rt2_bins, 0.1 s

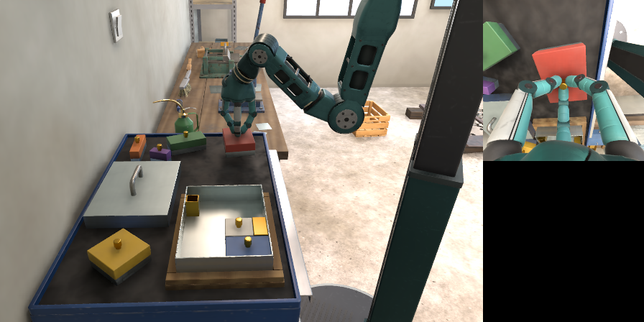R 391 84 1049, 1 0 -100, -99 11 -1, 9, tips 0 -13 153, 11 6 152, -11 7 153. Base. Camera -39 927 1485, 39 -78 -49, -89 -45 0

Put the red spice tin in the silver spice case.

0 122 148 141 131 124 126 255 128 129 127 127 127 128 129 127 128 128 128 128
